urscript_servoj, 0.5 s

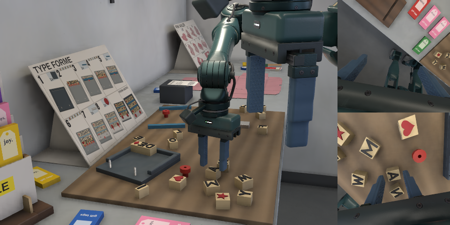R joints 96 36 -110 114 -93 72 20, 394 -121 50, 1 1 -100, 85 -53 0, 40. L joints -21 125 41 118 126 -87 56, 353 270 288, 0 0 -100, 18 -98 0, 110. Torso joints 374. Base. Camera 454 699 430, 5 -95 -30, -100 -4 -3
servoj([1.6686, 0.6328, -1.9248, 1.9908, -1.6269, 1.2596, 0.3423]) # right
rq_move(163) # right
servoj([-0.3668, 2.1856, 0.7130, 2.0608, 2.1953, -1.5150, 0.9811]) # left
rq_move(0) # left
set_torso([0.374])
set_base([0.000, 0.000, 0.0000])

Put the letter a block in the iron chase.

servoj([1.6481, 0.6250, -1.9441, 1.9798, -1.6521, 1.2361, 0.3468]) # right
rq_move(214) # right
servoj([-0.3736, 2.1829, 0.7183, 2.0618, 2.1911, -1.5157, 0.9840]) # left
set_torso([0.375])
